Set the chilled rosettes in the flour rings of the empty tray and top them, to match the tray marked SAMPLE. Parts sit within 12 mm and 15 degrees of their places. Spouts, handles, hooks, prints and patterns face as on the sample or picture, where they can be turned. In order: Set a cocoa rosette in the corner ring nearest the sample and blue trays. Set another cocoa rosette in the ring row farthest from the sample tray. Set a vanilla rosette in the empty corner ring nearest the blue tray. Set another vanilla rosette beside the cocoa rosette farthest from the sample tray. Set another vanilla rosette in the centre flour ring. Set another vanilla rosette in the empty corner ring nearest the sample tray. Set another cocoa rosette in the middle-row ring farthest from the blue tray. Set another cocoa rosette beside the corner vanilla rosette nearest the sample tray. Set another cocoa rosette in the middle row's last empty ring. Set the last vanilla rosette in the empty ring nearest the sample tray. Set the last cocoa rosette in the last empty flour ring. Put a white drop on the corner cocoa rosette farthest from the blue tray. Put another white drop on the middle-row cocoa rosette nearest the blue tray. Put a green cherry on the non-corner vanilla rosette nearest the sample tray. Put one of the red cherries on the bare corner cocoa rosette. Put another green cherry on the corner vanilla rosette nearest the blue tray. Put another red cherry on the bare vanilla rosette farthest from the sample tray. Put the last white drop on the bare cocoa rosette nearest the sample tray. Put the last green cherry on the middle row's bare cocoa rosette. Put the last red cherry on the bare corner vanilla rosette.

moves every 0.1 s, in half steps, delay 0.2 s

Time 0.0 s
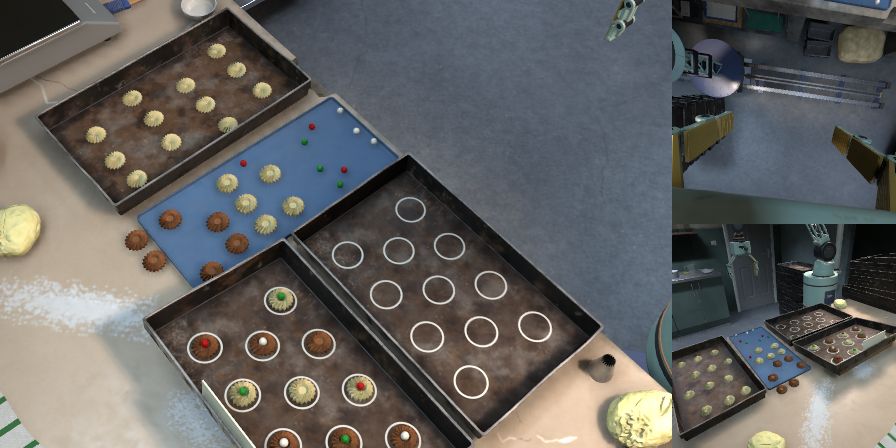C557 R616749535500600500435500576176e649577463

hold
B500498502
B500494506
B500488512
B500482518
B499476525
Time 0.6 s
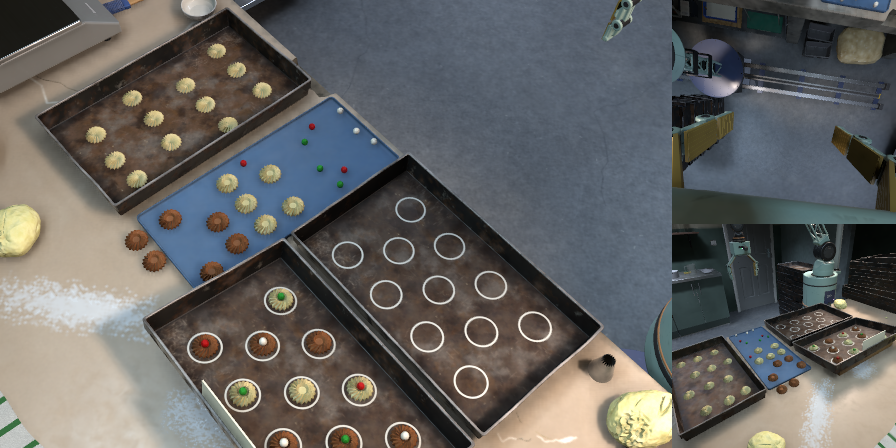C557 R613749535500600500435500576176e648576464

B499470531
B498463536
B497457541
B495452546
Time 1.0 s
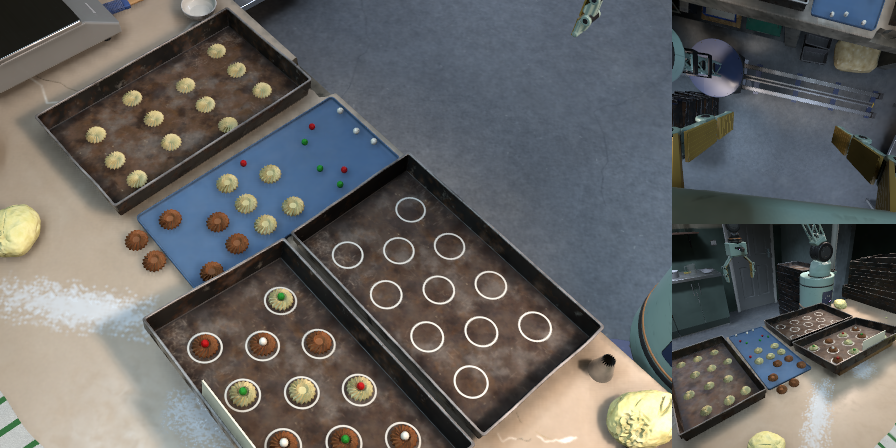C557 R593749537500600500428500569176e633576469

B493447551
B490443555
B487438559
B484434562
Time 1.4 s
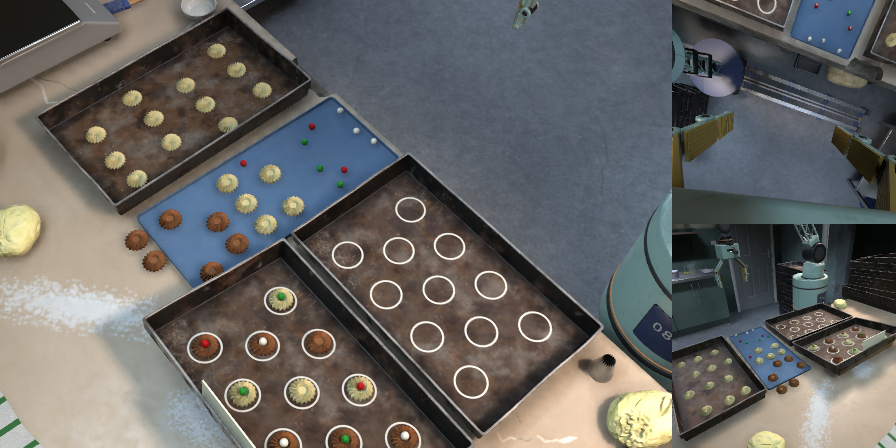C557 R565749540500600500420500560176e616576476

B480432564
B476431566
B472430567
B468430569
